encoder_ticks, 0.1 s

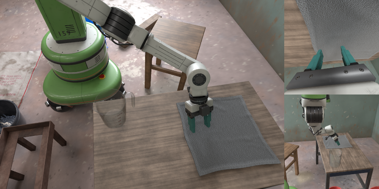R joints 93 -48 -125 30 -70 -53 65, 662 564 41, 49 9 -87, -18 98 0, 59. Torso joints 279. Camera 934 279 723, -56 9 -82, 17 99 0
3103,1498,629,2393,1251,1451,2784,59,279

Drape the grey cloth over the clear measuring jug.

3114,1497,622,2372,1243,1460,2800,59,279
